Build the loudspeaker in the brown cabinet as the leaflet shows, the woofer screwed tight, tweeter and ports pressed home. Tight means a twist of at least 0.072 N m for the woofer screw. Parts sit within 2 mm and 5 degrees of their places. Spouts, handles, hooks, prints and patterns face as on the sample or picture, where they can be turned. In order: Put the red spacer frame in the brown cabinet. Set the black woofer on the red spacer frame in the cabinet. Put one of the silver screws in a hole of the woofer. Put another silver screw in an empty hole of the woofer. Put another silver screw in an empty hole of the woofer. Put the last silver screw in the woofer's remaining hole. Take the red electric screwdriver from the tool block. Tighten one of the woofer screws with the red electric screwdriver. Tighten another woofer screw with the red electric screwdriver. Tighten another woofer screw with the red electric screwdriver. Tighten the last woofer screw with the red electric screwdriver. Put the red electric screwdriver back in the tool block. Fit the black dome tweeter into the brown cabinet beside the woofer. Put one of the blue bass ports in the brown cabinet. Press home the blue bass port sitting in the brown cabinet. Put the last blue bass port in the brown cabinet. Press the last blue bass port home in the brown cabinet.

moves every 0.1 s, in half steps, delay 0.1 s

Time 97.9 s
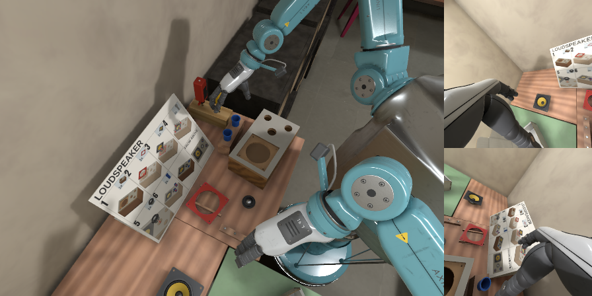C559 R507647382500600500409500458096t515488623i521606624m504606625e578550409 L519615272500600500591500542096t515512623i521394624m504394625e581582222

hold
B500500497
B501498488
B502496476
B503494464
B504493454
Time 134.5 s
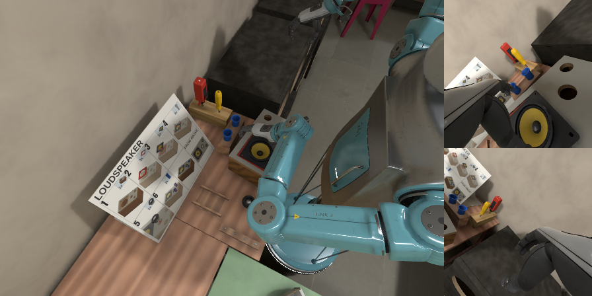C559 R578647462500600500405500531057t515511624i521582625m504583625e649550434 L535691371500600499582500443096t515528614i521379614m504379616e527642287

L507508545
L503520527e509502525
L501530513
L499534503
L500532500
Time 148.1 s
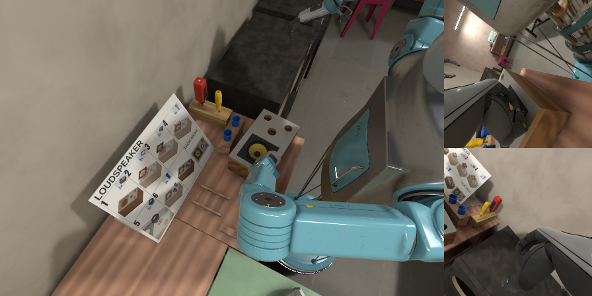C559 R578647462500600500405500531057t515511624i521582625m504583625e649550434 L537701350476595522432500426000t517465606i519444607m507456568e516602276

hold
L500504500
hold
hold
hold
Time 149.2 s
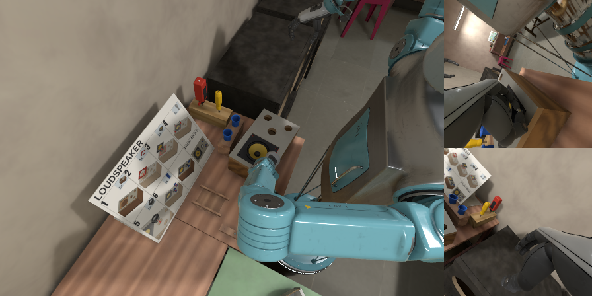C559 R578647462500600500405500531057t515511624i521582625m504583625e649550434 L537702350476595522432500426001t517466606i519443608m507456568e516604276

Lt500501500i499498500m500500501
Lm500500503
L500494500i500499500m500500504
L500484500i500499500m500500504
L498474496t501500500
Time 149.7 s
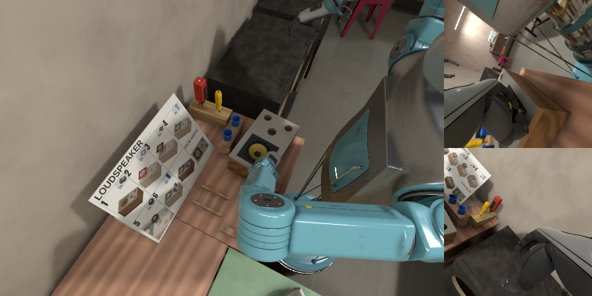C559 R578647462500600500405500531057t515511624i521582625m504583625e649550434 L537701350476595522432500426004t517468606i518440608m507457571e516603276

L494466487500496500500m499500502
L484470470500488500500
L474484450500478500500m500500501
L465502430500470500500m500500501
L457516414500466500500
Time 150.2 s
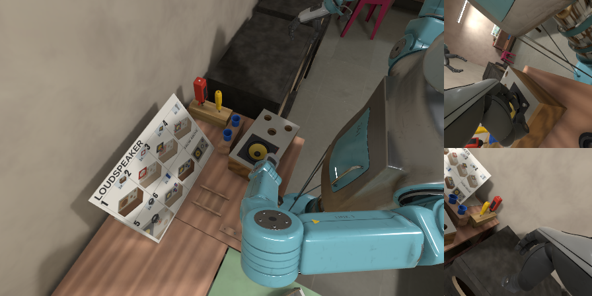C559 R578647462500600500405500531057t515511624i521582625m504583625e649550434 L533695343474595519441500419005t518468606i518439608m506457573e517599268

L452530407500464500500
L454544411501462502500e536554394
L455554413499464503500e544562406
L455556415498464501500e550560414
L455558413500464500500e552554424
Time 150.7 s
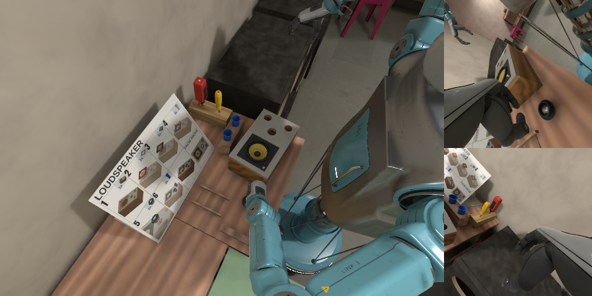C559 R578647462500600500405500531057t515511624i521582625m504583625e650550434 L521705319468594510470500405005t518468606i518439608m506457574e524611239

L455556415501464502500
L458552420501468502500
L462544429499472503500
L472534447499478503500
L482522464500484500500
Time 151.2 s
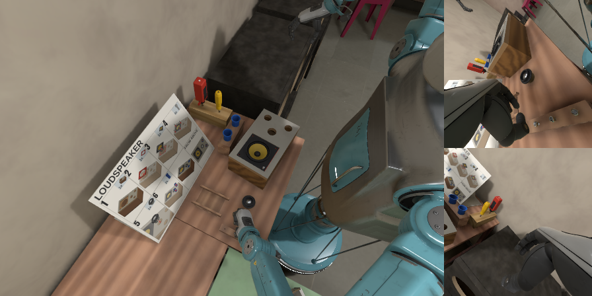C559 R578647462500600500405500531057t515511624i521582625m504583625e650551434 L510718299466594501498500400005t518468606i518439608m506457574e537623224

L490512483500492500500
hold
L500500500
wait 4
L499500503
hold
